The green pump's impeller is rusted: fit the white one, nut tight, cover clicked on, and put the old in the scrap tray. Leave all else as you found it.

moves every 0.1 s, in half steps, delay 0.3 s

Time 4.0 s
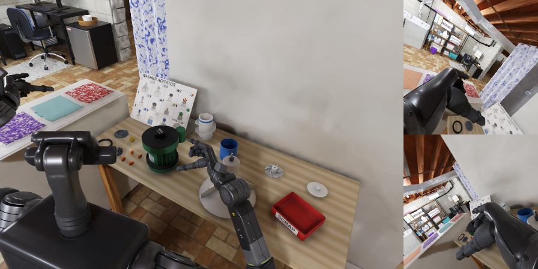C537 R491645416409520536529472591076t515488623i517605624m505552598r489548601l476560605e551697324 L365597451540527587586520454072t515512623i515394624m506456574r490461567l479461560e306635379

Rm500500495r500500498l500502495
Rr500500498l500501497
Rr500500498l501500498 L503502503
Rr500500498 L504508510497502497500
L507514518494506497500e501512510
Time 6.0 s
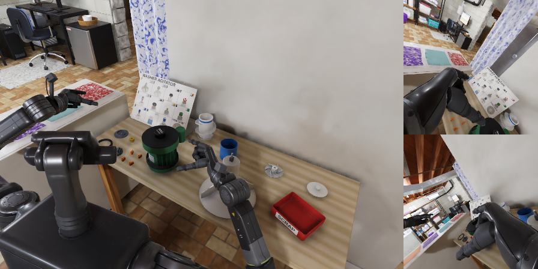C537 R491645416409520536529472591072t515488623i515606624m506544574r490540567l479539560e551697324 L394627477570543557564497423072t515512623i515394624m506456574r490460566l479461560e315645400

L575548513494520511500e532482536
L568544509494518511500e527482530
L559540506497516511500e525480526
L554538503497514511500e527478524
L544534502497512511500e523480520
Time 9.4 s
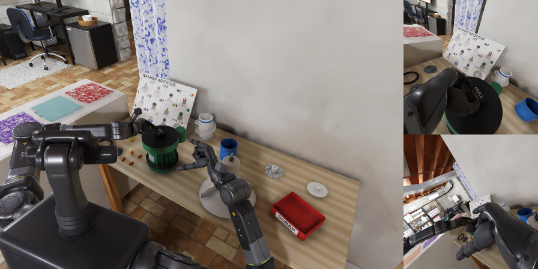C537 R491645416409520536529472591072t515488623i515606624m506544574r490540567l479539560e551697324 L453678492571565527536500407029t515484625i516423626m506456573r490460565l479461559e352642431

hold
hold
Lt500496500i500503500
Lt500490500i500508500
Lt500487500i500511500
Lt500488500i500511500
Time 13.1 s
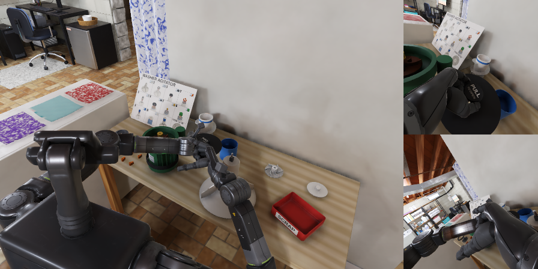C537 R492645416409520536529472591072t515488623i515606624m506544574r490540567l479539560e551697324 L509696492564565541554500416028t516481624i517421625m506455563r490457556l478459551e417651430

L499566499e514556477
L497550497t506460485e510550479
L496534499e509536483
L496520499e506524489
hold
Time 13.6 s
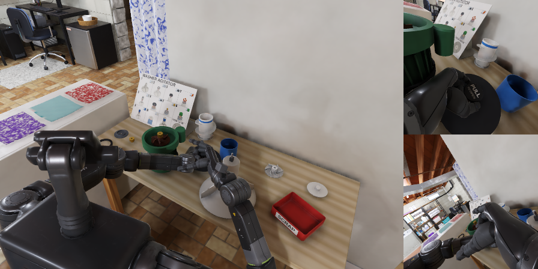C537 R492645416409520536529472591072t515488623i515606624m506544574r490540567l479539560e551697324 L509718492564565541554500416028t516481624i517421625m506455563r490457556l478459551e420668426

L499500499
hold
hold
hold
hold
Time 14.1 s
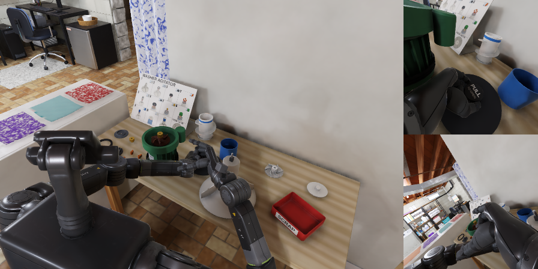C537 R492645416409520536529472591072t515488623i515606624m506544574r490540567l479539560e551697324 L508724492564565541554500416028t518481624i517421625m506455563r490457556l478459551e421673423

L496496499
hold
hold
L497496500
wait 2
Lt502478495i501523495
Lt501500500i500501500
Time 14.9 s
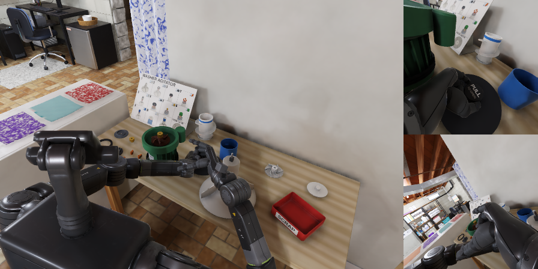C537 R492645416409520536529472591072t515488623i515606624m506544574r490540567l479539560e551697324 L508724492564565541554500416028t518481624i517421625m506455563r490457556l478459551e421673423

Lt500501500i500499500
Lt500501500i501498500
Lt500501500i500498500
Lt500501500i500498500
Lt499511499i499492500m500501504r500502504l500501503
Lt498509500i499493500m500502507r500501503
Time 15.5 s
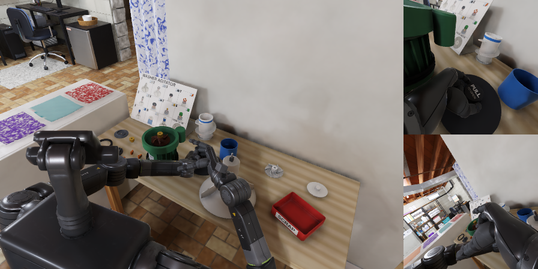C537 R492645416409520536529472591072t515488623i515606624m506544574r490540567l479539560e551697324 L508724492564565541554500416032t518484624i517419625m506455563r490457556l478459551e421673423

Lt498505500i499497500m500502507r500502507l501502506
Li499502500m500500506r500500504
L497486500t499499500i499503500m500499504r500500504l500500503
L499466499m500499503r500500502l500500502e491498506
L499440499r500500502e486490511
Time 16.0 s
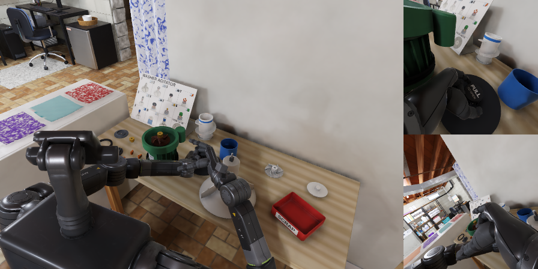C537 R492645416409520536529472591072t515488623i515606624m506544574r490540567l479539560e551697324 L508724492564565541554500416043t516493624i516412626m506457570r490459561l478461556e421673423

L500420497e486474517
L500402497r500501501l501500501e489458520
L500394497r500501501e490450518
L500392497500502503500t500495500i500505500r500501501e496446516
L500390500497504508500e501440513
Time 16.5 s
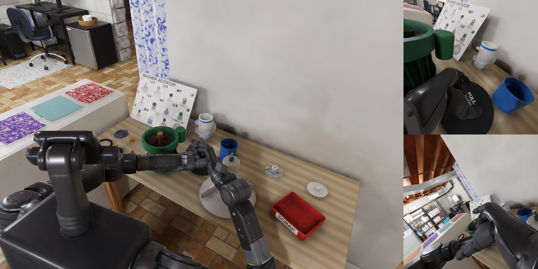C537 R492645416409520536529472591072t515488623i515606624m506544574r490540567l479539560e551697324 L509711492564565541554500416042t515492624i515414626m506456574r490459565l478461559e418670426

L499390501491506517500i500504500e510432507
L499388504489510525500t500496500i500504500e521426499
L494394503487512530500t500492500i500505500e527422493
L483406503487512530500t500497500i500505500e521418490
L460428503487512530500t500497500i500505500e500430497
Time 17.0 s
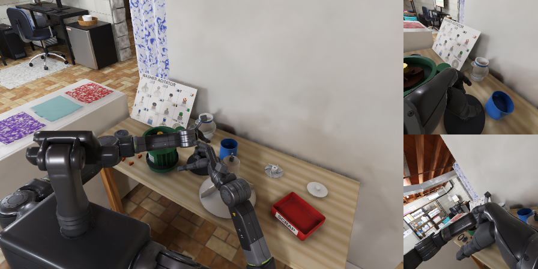C537 R492645416409520536529472591072t515488623i515606624m506544574r490540567l479539560e551697324 L509683492560572536551501414035t515488624i515419626m506456574r490460566l479461559e417655430

L432454502487512532500t500501500i500501500e472452508
L408480504487512532500t500494499i500506499e448474521
L400492504486512531500t500499500i500501500e438484522
L395496502486512531500t500497500i500504500e432486519
L397496501486512531500t501489499i502511498m500500498r500500498l500500498e436488515
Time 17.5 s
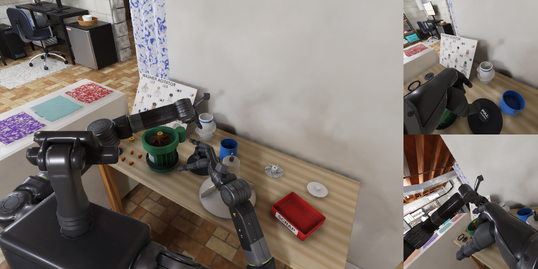C537 R492645416409520536529472591072t515488623i515606624m506544574r490540567l479539560e551697324 L498665493540589521541504409027t515483624i515425626m506456574r490460566l479461559e417637429

L397498501487512532500t500499500i500499500m500500501r500500501l500500501e442488512
L398500502486512531500m500500501r500500501l500500501e445488510
L407506502487512530500
L426518502490510524500
L453528501493506516500
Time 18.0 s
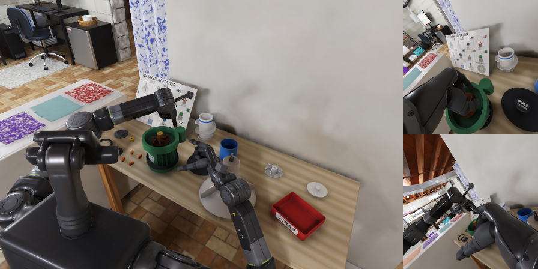C537 R492645416409520536529472591072t515488623i515606624m506544574r490540567l479539560e551697324 L471665493514599507529502404017t515476624i516431625m506456574r490460566l479461559e400633435

L476534498
L490528499
hold
hold
hold
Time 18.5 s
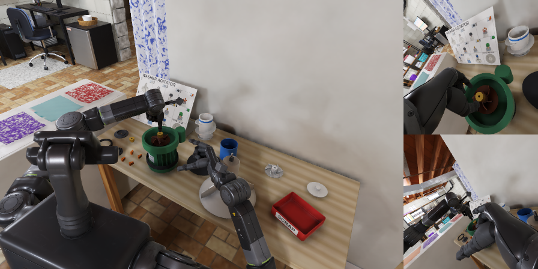C537 R492645416409520536529472591072t515488623i515606624m506544574r490540567l479539560e551697324 L456672493500600500523500403022t515479624i515427625m506456574r490460566l479461560e391634436

hold
hold
R496496499
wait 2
R497498497
hold
L499502499t500499500i500501500
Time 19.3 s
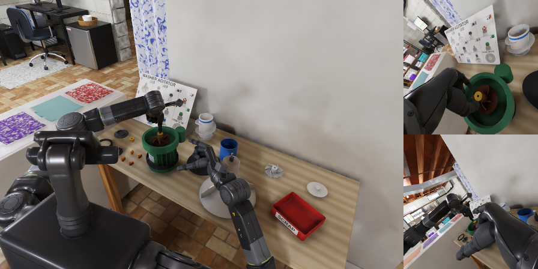C537 R491645416409520536529472591072t515488623i515606624m506544574r490540567l479539560e551697324 L456673493500600500524500403022t515479624i515427625m506456574r490460566l479461560e390635436

L499518499
L499536499
L497542500
L497534500501502499500
L499518499501516499500
L499504499500534500500e469502500
L499498499500568500500
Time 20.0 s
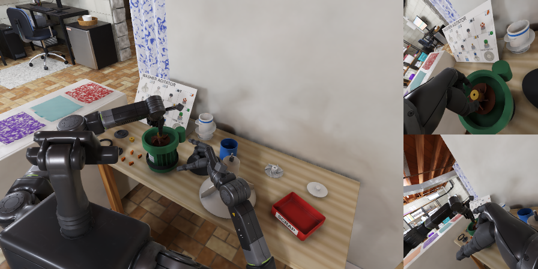C537 R491645416409520536529472591072t515488623i515606624m506544574r490540567l479539560e551697324 L457679493500600500523500403021t515478624i515428625m506456574r490460566l479461560e390639437

L496498499500596500500
L496500499500604500500e432516497
L497498500500600497500e452508497
L500496500500596497500
L499496499500596497500
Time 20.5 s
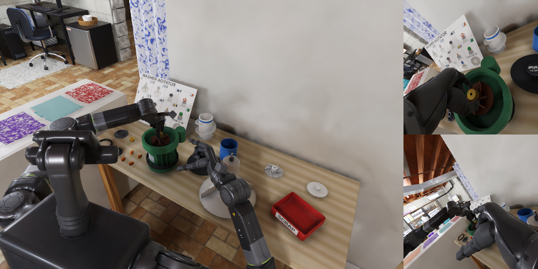C537 R491645415409520536529472591072t515488623i515606624m506544574r490540567l479539560e551697324 L457682493499600500479499402021t515478624i515428625m506456574r490460566l479461560e379642437

L499496499500594500500
L499498499500592500500
L500496500500592500500
L500498497501580499500
L500496497501562499500
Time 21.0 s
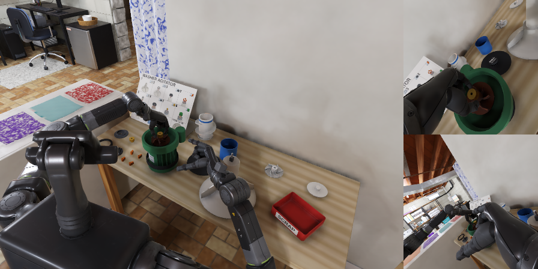C537 R491645416409520536529472591072t515488623i515606624m506544574r490540567l479539560e551697324 L456682494499600500408499461021t515478624i515428625m506456574r490460566l479461560e377647437

L497498497500538500500
L499498496500516500500
L497498497
hold
L497498500
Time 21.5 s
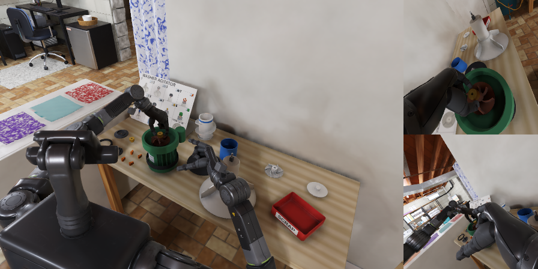C537 R491645416409520536529472591072t515488623i515606624m506544574r490540567l479539560e551697324 L457682494500600500401500514021t515478624i515428625m506456574r490460566l479461560e392645437

hold
Lt500497500i500503500
Lt500496500i500505500
Lt500496500
Lt500496500i500505500
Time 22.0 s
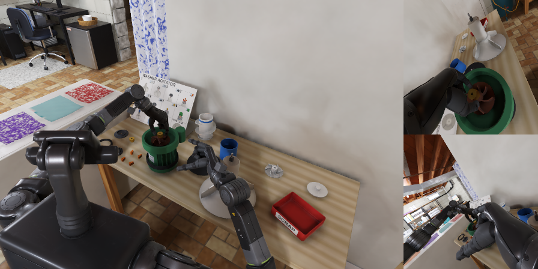C537 R491645416409520536529472591072t515488623i515606624m506544574r490540567l479539560e551697324 L456682494500600500401500516021t515478624i515428625m506456574r490460566l479461560e393645437

Li500505500
Li500503499
Lt501487497i502513496m500500498r500500498l500500498
Lt503475492i504523491m500500497r500500497
L497498497500496500500t503470488i505528488m500500497r500500497l501500497
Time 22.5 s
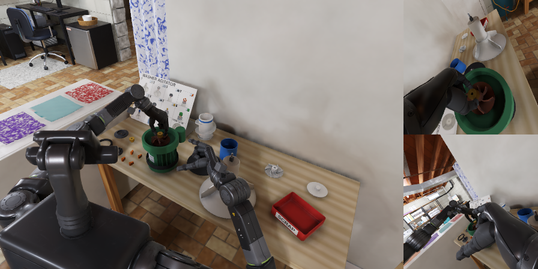C537 R491645416409520536529472591072t515488623i515606624m506544574r490540567l479539560e551697324 L456682494500600500401500516013t515474624i515435625m506456574r490460566l479461560e393645437

L497496497500482500500m500500497r500500497
L497496497500464500500t504469488i506529488m500500497r500500497l501499497e446506503
L497496497500440500500t503478493i504522492m500500497r500500497
L497496497500420500500t503487496i502514496m500500497r500500497l500500498
L497496497501410499500t504484495i503516495m500500497r500499497l500500498
L497496497501408499500t504480494i503520493m500500497l500500498e453476495
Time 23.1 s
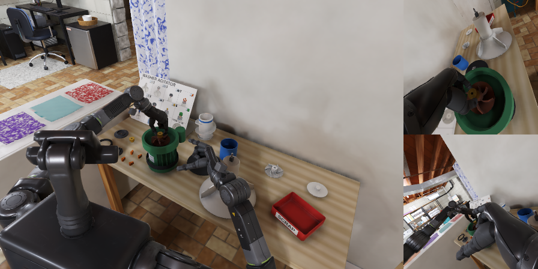C537 R491645416409520536529472591072t515488623i515606624m506544574r490540567l479539560e551697324 L456682494499600500400499502009t514471624i515436625m507456570r490460562l479461556e386646437

L500498497501408499500t504477492i504523491m500500497r500499498l500499498
L500498497500404500500t505474491i505526490m500500497r500499498e506480500
L500496497500404500500t505470488i505529487m500499498l500499499
L503498497500398500500t506470488i502530486r500499499l500499499
L503496497501392501500t510472489i497529486r499499499
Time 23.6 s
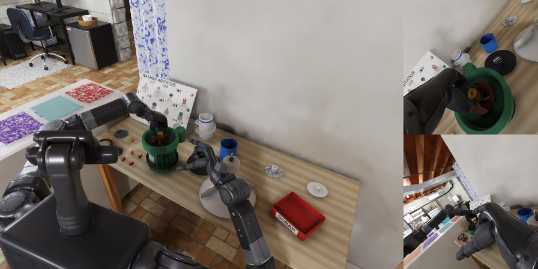C537 R491645416409520536529472591072t515488623i515606624m506544574r490540567l479539560e551697324 L456682494500600500427500432010t514471624i515436625m507456565r490459558l479460552e372643436

L499496499500386503500t513471489r499499499e596482501
L499496499500384503500t513474490i503525490
L499496499500404503500t511472489
L500496497501432501500t509476491i503522491
L499496499501472501500t502489497i501511497
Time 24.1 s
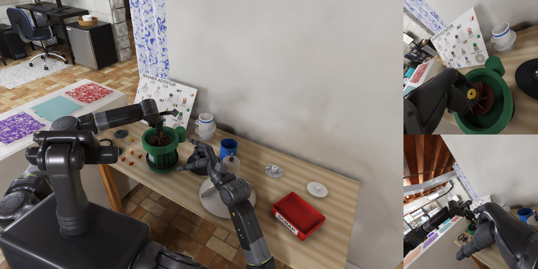C537 R491645416409520536529472591072t515488623i515606624m506544574r490540567l479539560e551697324 L456682494501600499513499401009t511471624i517437625m507455563r490458556l478458551e386639437

L499496499501512501500t497500500i501500500
L499498499500554500500t498501500i501500500e446494508
L497498500499590501500t498502500i501500500
L496498499499610501500t499502500i500500499
L496500499499614499500t499503499i500498499e404516502
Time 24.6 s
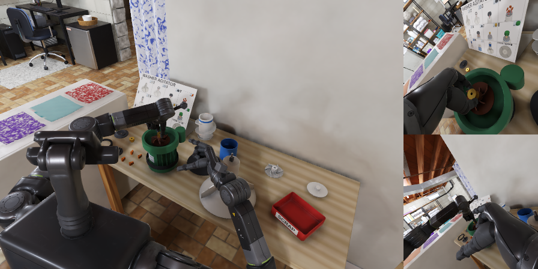C537 R492645416409520536529472591072t515488623i515606624m506544574r490540567l479539560e551697324 L456682494500600500554500416012t514472624i515435625m507455563r490457556l478458551e399639436

L499498499500610497500t501505500i500494500m500501505r500500503l501502502
L499496499500602497500t502503500i499494500m500501506r500501504l501503503e442512495
L499496499500596500500i499498501m500500506r500502507l500501504
L497496500501592499500m499500506r500500504l500501503
L499498499500590497500t501499500i499500500m499500506r500501506l501500505
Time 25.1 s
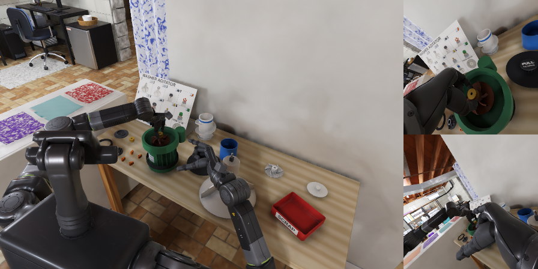C537 R491645416409520536529472591072t515488623i515606624m506544574r490540567l479539560e551697324 L456682493499600500466499406018t512476624i516431625m507456564r490458557l478459552e376641437

L497498500499588499500t501495501i500505500
L500498500500592500500i500506500
L500498500500588500500t501495500l500500501
L500498497501572499500i500503499
L499498496501544499500t501488497i501513497m500500498r500500498l500500499
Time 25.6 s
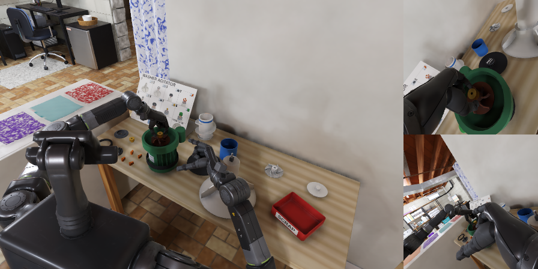C537 R491645416409520536529472591072t515488623i515606624m506544574r490540567l479539560e551697324 L456682493499600500408499462018t514476624i515429626m506456574r490460565l479461558e375646437

L497498497500506500500t502476492i503523492m500500497r500500497l501500497
L497496500500470503500t503468487i505530487m500500497e462498498
L496496499501436501500m500500497r500500497l501499497
L497496497501416499500t503468487i505529487m500500497r500500497
L497496497501410499500t504469488m500500497r500500497l500500498
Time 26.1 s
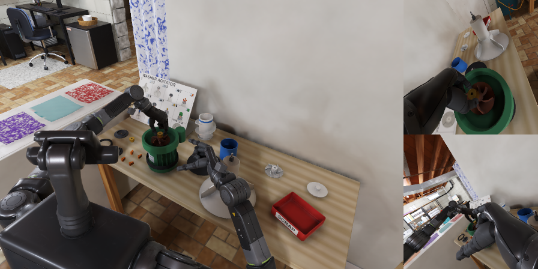C537 R491645416409520536529472591072t515488623i515606624m506544574r490540567l479539560e551697324 L456682494500600500400500510010t515471624i515437625m506456572r490460565l479461558e389646437

L499496499500410500500t505471489i503528488m500500497r500500497l500500498
L499498499500410500500t506475491i503525490m500500497l500499498
L499498499500406500500t505478492i502521492m500500497r500499497l500499498
L500498497500402500500t505482494i499518494m500500497l500499498
L503498497500394500500t506480493i498520492r500499498
